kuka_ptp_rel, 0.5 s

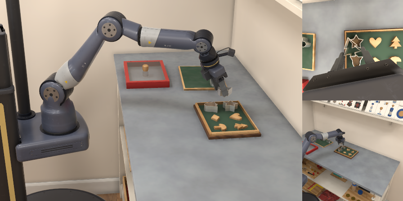R joints 33 46 45 14 70 -37, 632 -311 92, 40 1 -92, 3 -100 0, 53. Torso joints 360. Base. Camera -252 -1839 856, 33 84 -42, 93 -36 1

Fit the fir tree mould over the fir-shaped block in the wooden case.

PTP_REL {A1 9.10, A2 12.44, A3 -20.58, A4 -1.99, A5 6.76, A6 5.79}
GRIP(43.1)
